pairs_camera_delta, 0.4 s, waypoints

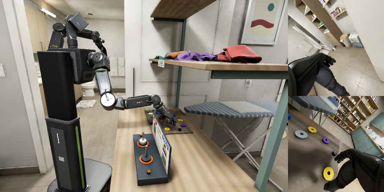R 162 197 952, -3 96 27, 99 7 -16, 66, tips 13 0 105, 20 79 106, 6 78 106, -8 34 56, -18 33 50. L -406 -400 1394, -2 96 27, -31 25 -92, 81, tips 13 10 103, 18 -89 104, 3 -90 105, -11 -90 102, -24 -88 86. Base. Camera 493, 2 -96 -27

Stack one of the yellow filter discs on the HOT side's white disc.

R: position x=-1 y=+13 z=+2 grip=-6 thumb thumb_x=+0 thumb_y=+4 thumb_z=+0 index index_x=+0 index_y=-4 index_z=+0 middle middle_x=+0 middle_y=-4 middle_z=+0 ring ring_x=+0 ring_y=+0 ring_z=+0 little little_x=+0 little_y=+0 little_z=+0 | L: position x=+0 y=+0 z=+0 | base forward=+0 left=+0 turn_left=+0.0
